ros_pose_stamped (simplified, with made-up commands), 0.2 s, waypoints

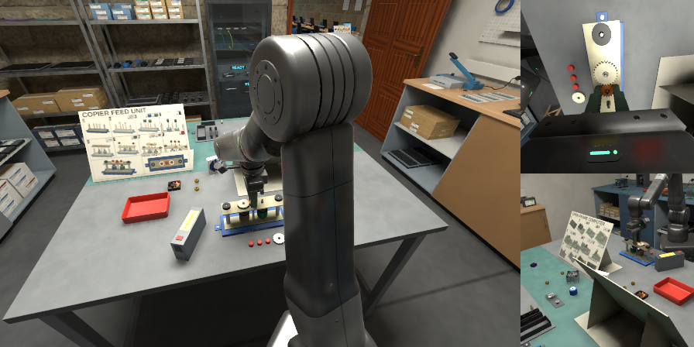R 344 353 104, 0 0 -100, 71 71 0, 21. Base. Camera -96 48 625, 67 42 -61, 53 -85 0
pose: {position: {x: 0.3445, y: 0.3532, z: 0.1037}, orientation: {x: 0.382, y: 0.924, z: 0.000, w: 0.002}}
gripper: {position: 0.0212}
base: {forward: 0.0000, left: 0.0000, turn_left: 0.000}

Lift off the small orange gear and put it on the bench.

pose: {position: {x: 0.3464, y: 0.3237, z: 0.1415}, orientation: {x: 0.382, y: 0.924, z: -0.002, w: -0.001}}
gripper: {position: 0.0000}
base: {forward: 0.0006, left: 0.0004, turn_left: 0.000}
